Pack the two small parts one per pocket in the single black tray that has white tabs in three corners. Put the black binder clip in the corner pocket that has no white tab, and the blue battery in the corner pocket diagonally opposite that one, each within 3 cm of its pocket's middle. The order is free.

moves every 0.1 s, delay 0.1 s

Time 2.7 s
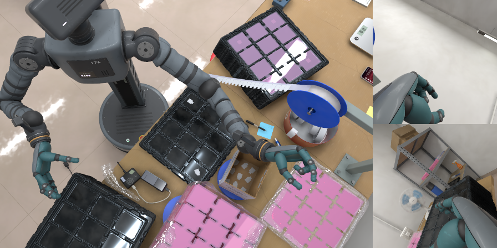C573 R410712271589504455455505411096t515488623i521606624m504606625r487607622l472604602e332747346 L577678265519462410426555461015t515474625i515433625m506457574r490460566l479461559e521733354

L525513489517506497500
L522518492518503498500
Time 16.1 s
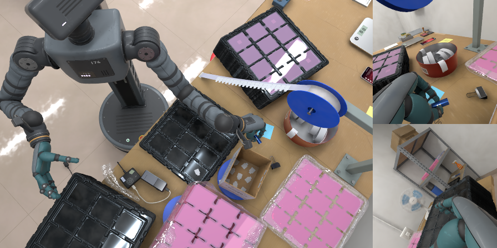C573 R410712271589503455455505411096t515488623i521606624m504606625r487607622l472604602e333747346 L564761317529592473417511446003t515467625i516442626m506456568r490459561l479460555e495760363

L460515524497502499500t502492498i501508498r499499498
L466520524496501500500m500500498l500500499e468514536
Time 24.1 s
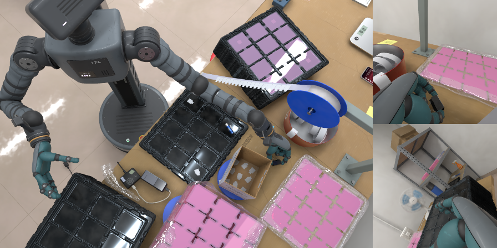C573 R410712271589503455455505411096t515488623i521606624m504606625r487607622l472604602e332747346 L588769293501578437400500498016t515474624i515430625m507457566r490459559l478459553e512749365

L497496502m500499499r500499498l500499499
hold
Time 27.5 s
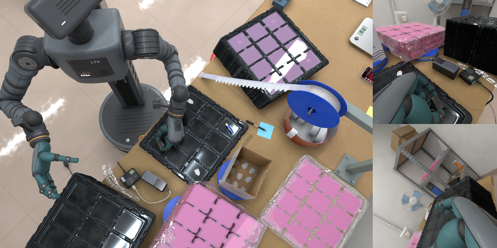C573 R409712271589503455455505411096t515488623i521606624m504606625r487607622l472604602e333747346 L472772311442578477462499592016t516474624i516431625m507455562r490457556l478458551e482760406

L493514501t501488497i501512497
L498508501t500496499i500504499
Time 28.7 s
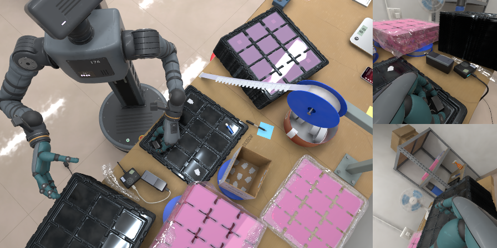C573 R410712271589503455455505411096t515488623i521606624m504606625r487607622l472604602e333747346 L470776311441577477463499593023t515479624i515427625m507456568r490458561l478460555e480759407

Lm500500505r500502503l501501504
Lm500501504r500502503
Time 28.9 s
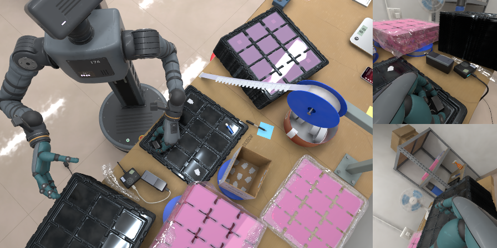C573 R410712271589503455455505411096t515488623i521606624m504606625r487607622l472604602e333747346 L470776311441577477463499593023t515479624i515427625m507456572r490459563l479461557e480759407

Lr500500502
L501500501r500500502l500500501
Ll500500501
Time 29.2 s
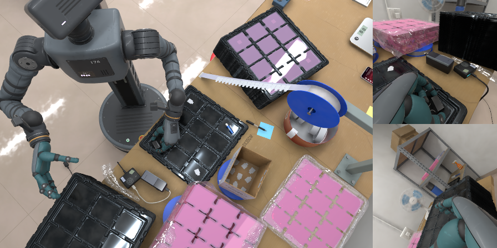C573 R410712271589503455455505411096t515488623i521606624m504606625r487607622l472604602e333747346 L470776311441577477463499593022t515479624i515427625m507457573r490460564l479461559e480759407

hold
hold
L500493501
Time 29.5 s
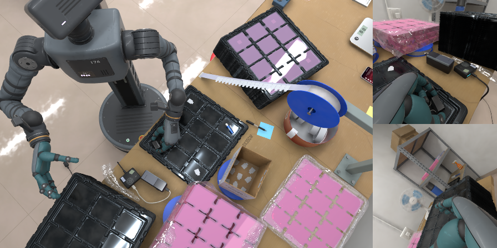C573 R410712271589503455455505411096t515488623i521606624m504606625r487607622l472604602e333747346 L471776311441577477463499593022t515479624i515427625m507457574r490460566l479461559e480759407

L501484500500501500500
L506479495500502501500
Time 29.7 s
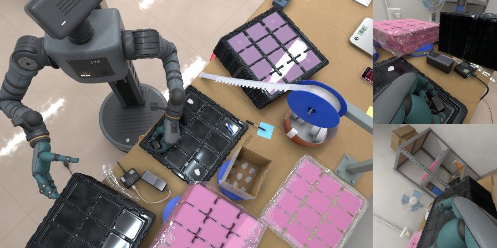C573 R410712271589503455455505411096t515488623i521606624m504606625r487607622l472604602e333747346 L471774311441577477463499593022t515479624i515427625m507457574r490460566l479461560e482760406

L512478490500502502500t500503500i500497500
L519474485t500509500i500491500
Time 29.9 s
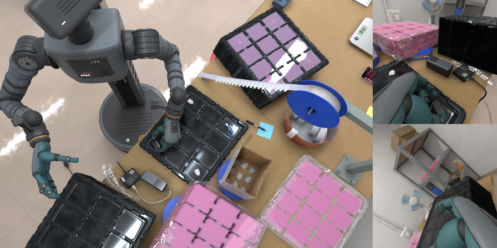C573 R409712271589503455455505411096t515488623i521606624m504606625r487607622l472604602e333747346 L472769309440577478465499594023t515479624i515427625m507457574r490460566l479461560e487760402

L523471483500500500500t500511500i500489500
L522471483500499499500
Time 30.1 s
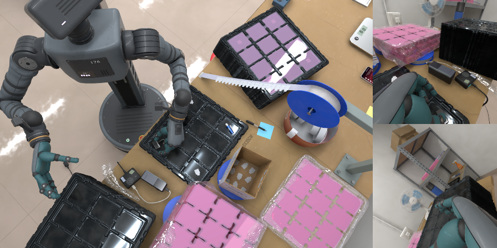C573 R410712271589503455455505411096t515488623i521606624m504606625r487607622l472604602e333747346 L477763305439576479465499594030t515484624i515422625m507457574r490460566l479461560e494760395

L520473485
L516477488500499499500
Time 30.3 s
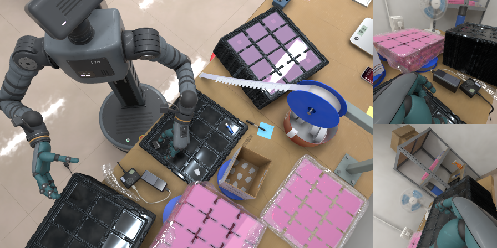C573 R410712271589503455455505411096t515488623i521606624m504606625r487607622l472604602e333747346 L482757302440577478465499594038t515490624i515416625m507457574r490460566l479461560e500758388

L512483491499499499500
L507491496499499499500
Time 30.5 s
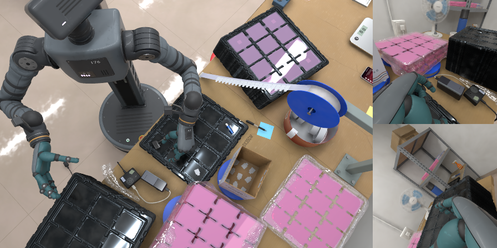C573 R410712271589503455455505411096t515488623i521606624m504606625r487607622l472604602e333747346 L485752299441577478464499593039t515490624i515416625m507457574r490460566l479461560e503757384

hold
L499499501
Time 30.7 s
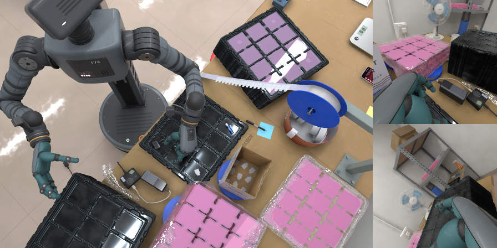C573 R410712271589503455455505411096t515488623i521606624m504606625r487607622l472604602e333747346 L486751298441578477463499593039t515490624i515416625m507457574r490460566l479461560e504756384

hold
hold
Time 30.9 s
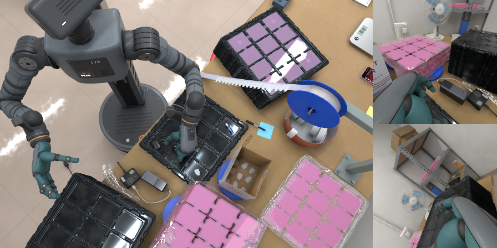C573 R410712271589503455455505411096t515488623i521606624m504606625r487607622l472604602e333747346 L486751298441578477463500593039t515490624i515416625m507457574r490460566l479461560e504756384

hold
hold
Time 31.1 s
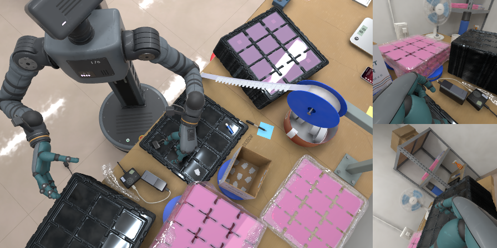C573 R410712271589503455455505411096t515488623i521606624m504606625r487607622l472604602e333747346 L486751298441578477463500593039t515490624i515416625m507457574r490460566l479461560e504756384

hold
hold
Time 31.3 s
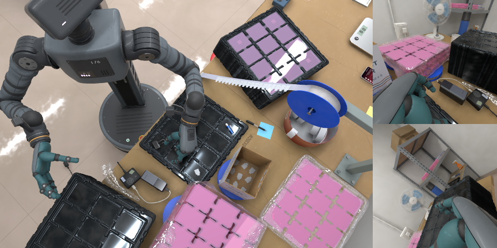C573 R410712271589503455455505411096t515488623i521606624m504606625r487607622l472604602e333747346 L486751298441578477463500593039t515490624i515416625m507457574r490460566l479461560e504756384

hold
hold
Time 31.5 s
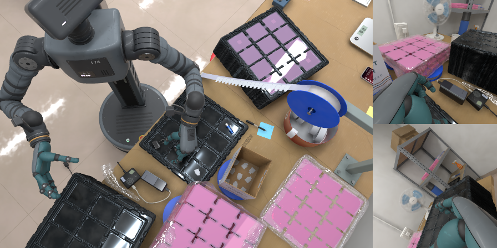C573 R410712271589503455455505411096t515488623i521606624m504606625r487607622l472604602e333747346 L486751298441578477463500593039t515490624i515416625m507457574r490460566l479461560e504756384

done
